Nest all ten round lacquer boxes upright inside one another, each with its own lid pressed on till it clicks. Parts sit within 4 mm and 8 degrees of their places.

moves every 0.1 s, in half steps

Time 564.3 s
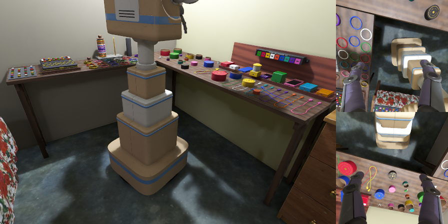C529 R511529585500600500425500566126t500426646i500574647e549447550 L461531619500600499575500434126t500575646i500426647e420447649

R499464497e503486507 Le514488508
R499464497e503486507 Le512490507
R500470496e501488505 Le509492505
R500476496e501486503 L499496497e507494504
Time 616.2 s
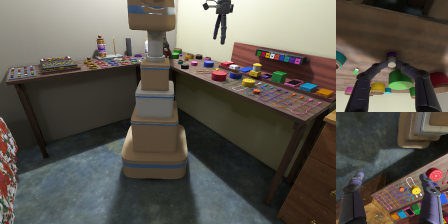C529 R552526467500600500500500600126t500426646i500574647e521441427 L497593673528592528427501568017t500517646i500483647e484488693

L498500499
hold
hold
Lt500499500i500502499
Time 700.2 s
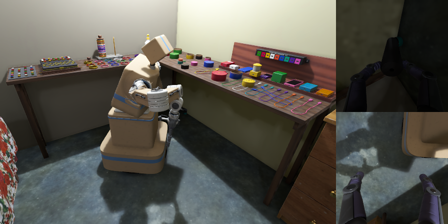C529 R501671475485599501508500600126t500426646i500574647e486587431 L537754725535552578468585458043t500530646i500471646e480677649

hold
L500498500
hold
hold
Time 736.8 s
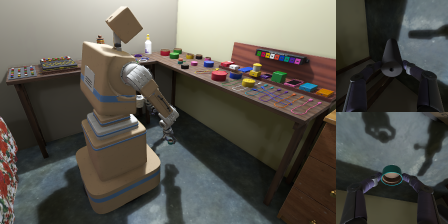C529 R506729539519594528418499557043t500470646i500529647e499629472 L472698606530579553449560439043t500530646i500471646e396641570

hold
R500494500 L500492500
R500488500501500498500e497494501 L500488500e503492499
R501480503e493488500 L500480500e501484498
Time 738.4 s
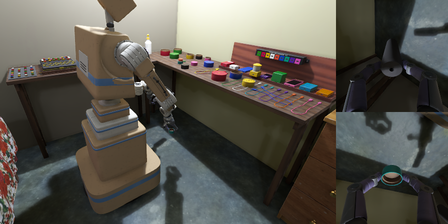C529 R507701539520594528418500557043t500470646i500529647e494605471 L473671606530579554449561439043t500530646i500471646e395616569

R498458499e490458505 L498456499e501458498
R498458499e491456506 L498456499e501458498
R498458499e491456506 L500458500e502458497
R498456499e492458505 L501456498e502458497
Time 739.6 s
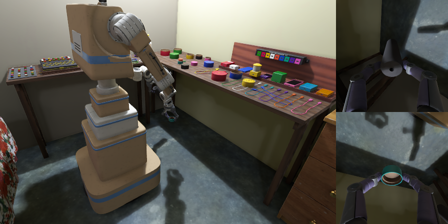C529 R507675539520594529418500557043t500470646i500529647e490577472 L473644606530579554449561439043t500530646i500471646e395588568

R499456497e495458504 L498454499e501458498
R499456497e494456506 L498456499e503458499
R498460499e493458508 L498460499e502458497
R498456499e495458504 L498456499500500500500e504458498
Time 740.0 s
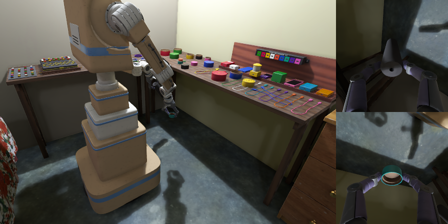C529 R507666539520594529418500557043t500470646i500529647e489568472 L473635606530579554449561439043t500530646i500471646e395579567

R498456499e494458506 L498456499e503458499
R498456499e495458504 L499456497e503458499
R498458499e494460506 L498460499e501460498
R498456499e495458504 L498456499e501458498
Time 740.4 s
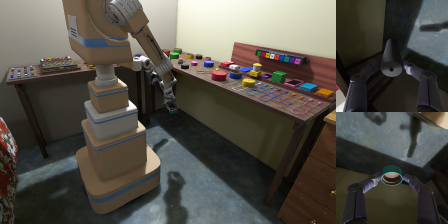C529 R507657539520594529418500557043t500470646i500529647e488559472 L473626606530579554449561439043t500530646i500471646e395570567

R497458498e495458504 L498456499e503458499
R499456497e494456506 L499456497e503456499
R499456497e494456506 L499456497e503456499
R498458499e493458508 L498458499e501458498
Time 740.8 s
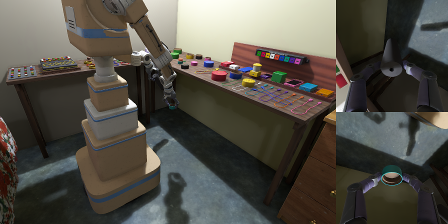C529 R506648539520594529418500557043t500470646i500529647e487549473 L473617606530579554449561439043t500530646i500471646e394561567

R498454499e495458504 L498454499e503458499
R498458496e495458504 L498456499e503458499
R498456496e497458505 L498456499e503458499
R498456499e496458507 L498456499500500500500e503458499
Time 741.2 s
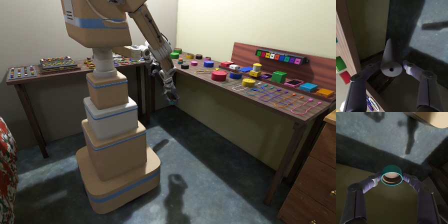C529 R506639539520594529418500557043t500470646i500529647e486540473 L473608606530579554449561439043t500530646i500471646e394551567

R498458499e494458506 L498456499e503458499
R498460499e492458509 L498460499e502458497
R498464499e487456518 L499466497e503458495
R498472499e486462519 L499472497e502464497
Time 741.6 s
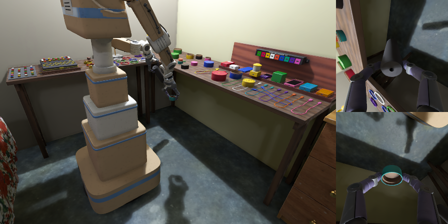C529 R506632539519594529418500557043t500470646i500529647e484531474 L473601606530579553449561439043t500530646i500471646e394542566

R499478497e491476511 L498478499e503476499
R498486499e498488503 L498484499e502488501
R499492497e501496503
Re501498503 L498494499
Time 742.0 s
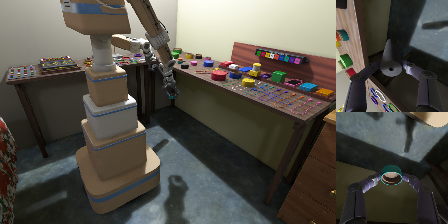C529 R506630539519594529418500557043t500470646i500529647e483528475 L473599606530579553449560439043t500530646i500471646e394539566

hold
hold
Le500498519
Le496494549
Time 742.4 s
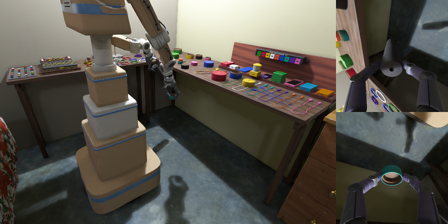C529 R506630539520594529418500557043t500470646i500529647e483528475 L473599605530579554449561439043t500530646i500471646e394539567

Le494488571
Le497482575
Le498478569
Le500476561
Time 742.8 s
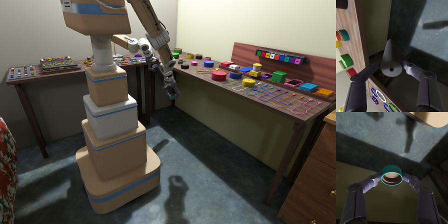C529 R506630539520594529418500557043t500470646i500529647e483528475 L473599606530579554449561439043t500530646i500471646e393535582

Le503476556
Le508474549
Le510474541
Le514474534
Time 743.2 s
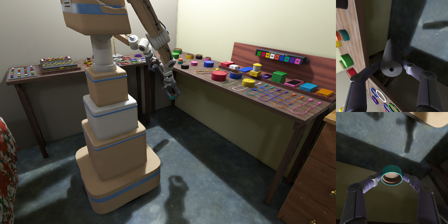C529 R506630539520594529418500557043t500470646i500529647e483528475 L473599606530579554449561439043t500530646i500471646e395530594

L498496499e517476529
Le523474523
Le530472520
Le536470517
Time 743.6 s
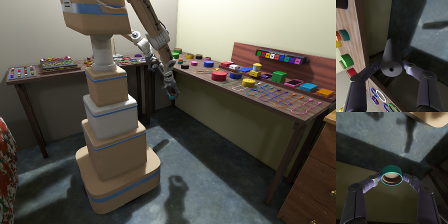C529 R506630539520594529418500557043t500470646i500529647e483528475 L472599606530579554449561439043t500530646i500471646e400523600

Le540470510
Le542470507
hold
L498494499
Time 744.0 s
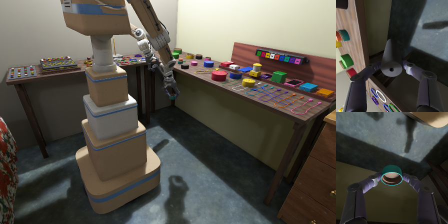C529 R506630539520594528418500557043t500470646i500529647e484528475 L473599606530579553449561439043t500530646i500471646e407518602

hold
hold
hold
R499488495 L498494499501502503500
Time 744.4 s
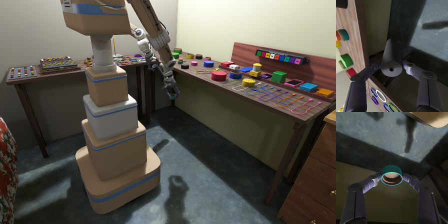C529 R506630539520594529418500557043t500470646i500529647e484528475 L472599606530579553449560439043t500530646i500471646e406518602

R499476490 L496492500500506504500e504492505
R499464483 L492488502498512508500
R497452477 L488482504498518511500
R498444473499500502500 L486478508496522514500
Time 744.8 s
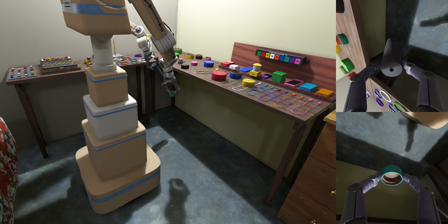C529 R506621535520594528418500557043t500470646i500529647e490529464 L470597606530582548438555444043t500530646i500471646e405516605

R499442474 L483476508495524516500
R499442474 L482476510494526517500
R499440474 L482476510496528519500
R499442474 L482476510496528519500
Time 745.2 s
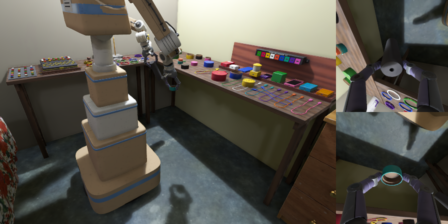C529 R506609530519594528418500557043t500470646i500529647e495529454 L467593609527588539421544457043t500530646i500471646e402513610

R498440473 L482474510494528517500e501472522
R497440475500502500500 L483476508494526517500e505470519
R498442476 L483476508496526519500
R499440474 L482474510496528519500
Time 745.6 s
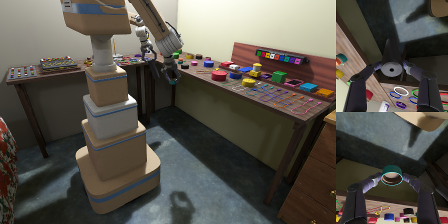C529 R506596524520594529418500558043t500470646i500529647e496529447 L463588611522593530409531473043t500530646i500471646e402507614

R498442473 L483474508496528519500
R498446476 L486474508494526517500
R499448483500500500500e536472517 L486478508495522516500e510472511
R497446482e589422519 L484478507495524516500e514466511
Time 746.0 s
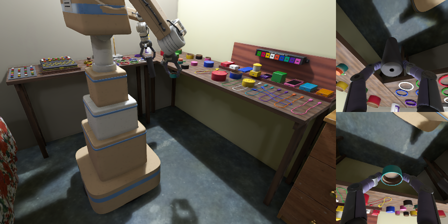C529 R505584520520593530418500557043t500470646i500529647e498527447 L460584612516596523402518491043t500530646i500471646e402501617

R498446476e603394518 L484476507494526517500e517462510
R501444468e588392516 L484474507496528519500e520458510
R498444468e565402516 L484474507496526519500e520458505
R498448473496500502500e547414515 L478462510495524516500e512452512
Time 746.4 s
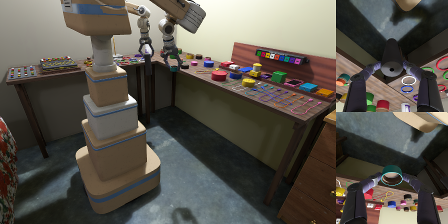C529 R506572514521593529418500558043t500470646i500529647e517506449 L456579614506598517401505511043t500530646i500471646e405493620

R497456477e533430511 L470448515497522512500e497442520
R496468484e521452508 L461434518499516506500e481432524
R497476489e511468505 L454422519499510502500e469420528
R499484495499502502500e505482503 L447418522499508502500e456416527
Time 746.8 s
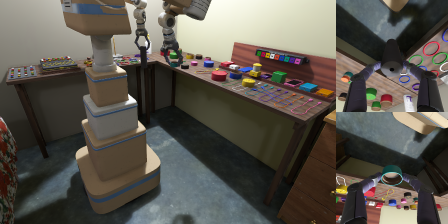C529 R505566511520594528418500558043t500470646i500529647e522494451 L447564618505599515403501523043t500530646i500471646e400478626

L439426526499508502500e446422523
R499498497 L428438534499500502500e433426518
L423454538500486500500e433442511
L420468540500478500500e425464508
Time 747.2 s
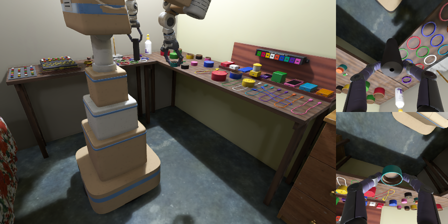C529 R506566511520594528419500558043t500470646i500529647e522494451 L431552626504599516402501519043t500530646i500471646e385462630

L415480544499476502500e420484505
L421488541499478502500
L432492536502480501500
L442494530502482501500
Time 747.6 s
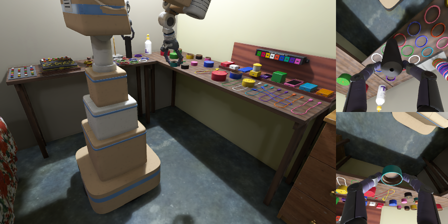C529 R505566511520594528419500558043t500470646i500529647e522494451 L415551635501599515400501502043t500530646i500471646e368461630

L454496526502486501500
L467496515502492501500
L478496510500494500500
L488494504500496500500
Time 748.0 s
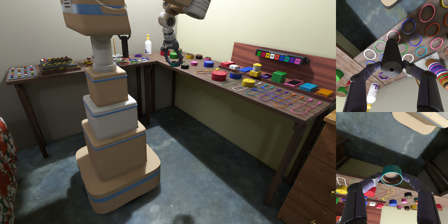C529 R505566511520594528419500558043t500470646i500529647e522494451 L408551639500599515400501496043t500530646i500471646e359463629

hold
L499496497
hold
hold
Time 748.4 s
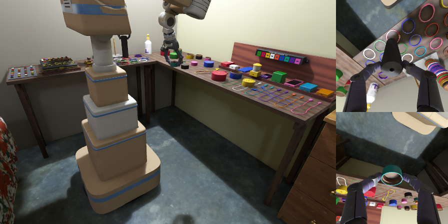C529 R506566511520594528419500558043t500470646i500529647e522494451 L408551639500599516400501496043t500530646i500471646e359463629

hold
hold
R496496495 L499496495
hold
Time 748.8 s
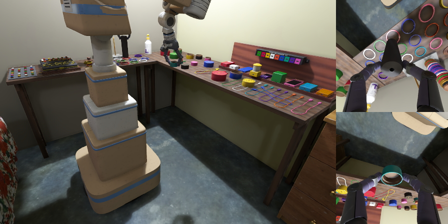C529 R505566511520594528419500558043t500470646i500529647e522494451 L408551639500599516400501496043t500530646i500471646e359463629

hold
hold
B501500500
B505500500
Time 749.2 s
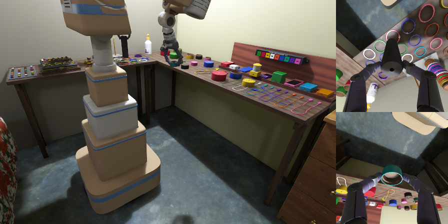C529 R505566511520594528419500558043t500470646i500529647e522494451 L408551639500599516400501496043t500530646i500471646e359463629

B510500501
B515500502
B520500502
B525500502
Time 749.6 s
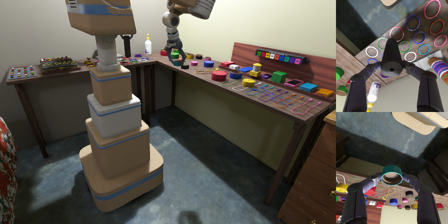C529 R511566516520594528419500558043t500470646i500529647e528494455 L414551644500599516400501495043t500530646i500471646e364463633

B529500502
B532499503
B536499503
R499498497 L500494496 B539500503
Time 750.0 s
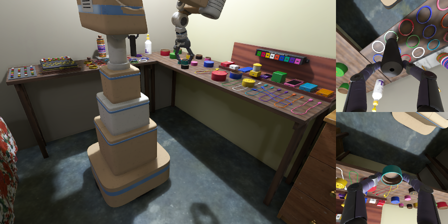C529 R524566525519594528418500557043t500470646i500529647e540494464 L425551652500599516400501494043t500530646i500471646e375463640

B541500504
B544500504
B544500504
B545500504
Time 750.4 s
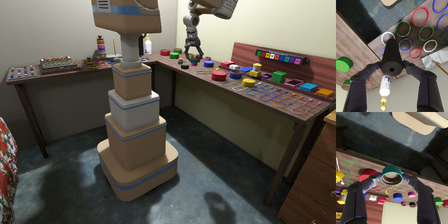C529 R539566537519594528417500556043t500470646i500529647e556494476 L439551663500599516400501493043t500530646i500471646e388463651

B547500504
B545499504
B546499504
B544500504
